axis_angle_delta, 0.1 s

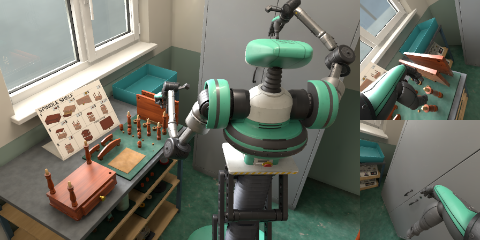R 556 -169 570, 0 0 -100, 100 0 0, 96, tips 15 -12 123, 21 106 124, 4 106 125, -13 107 122, -28 104 102. L 449 400 192, 1 1 -100, -92 -39 -1, 37, tips 15 -21 124, 24 -72 126, 6 -73 125, -10 -40 66, -22 -39 60. Base. Camera -993 400 1112, 82 -5 -57, -4 -100 3

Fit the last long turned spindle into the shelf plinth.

right position: 0.0 0.0 0.0
left position: 0.0 0.0 -0.3; rotation: -0.14 0.99 0.08 0.1; gripper: 3.6; thumb: 0.0 0.0 0.0; index: 0.0 0.1 0.0; middle: -0.1 0.1 0.0; ring: 0.0 0.0 0.0; little: 0.0 0.0 -0.1
base: 0.0 0.0 0.0
